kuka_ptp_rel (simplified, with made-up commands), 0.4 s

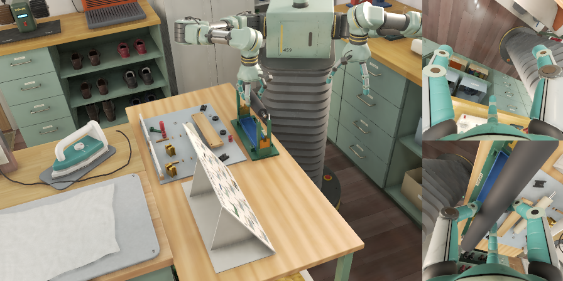R joints 107 37 -94 112 -111 111 -79, 445 -155 1089, 0 0 -100, 46 -89 1, 45, tips 0 -29 148, 27 16 147, -27 16 147. L joints 109 47 -81 117 -115 130 -62, 400 211 1154, 0 0 -100, 0 -100 0, 142, tips 0 82 147, 71 -41 147, -71 -41 147. Torso joints 400. Base. Camera 1751 65 1875, -77 -23 -59, -23 97 -9

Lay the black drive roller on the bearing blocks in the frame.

R: PTP_REL {A1 -5.51, A2 0.51, A3 -1.68, A4 2.14, A5 -3.83, A6 -4.53, A7 3.64}
R: GRIP(30.7)
